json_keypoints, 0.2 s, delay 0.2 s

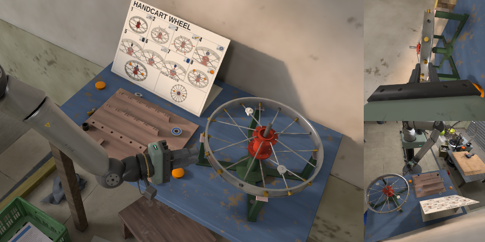R 583 -147 133, 73 -68 -2, -15 -13 -98, 20. Camera 37 -334 916, 61 26 -75, 48 -87 9
{"arm": {"points": [494.7, -65.1, 135.4, 585.6, -144.1, 152.4, 579.5, -149.4, 113.5]}}

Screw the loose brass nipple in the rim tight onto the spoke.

{"arm": {"points": [507.8, -72.9, 128.7, 600.1, -150.2, 146.1, 587.2, -163.3, 110.8]}}
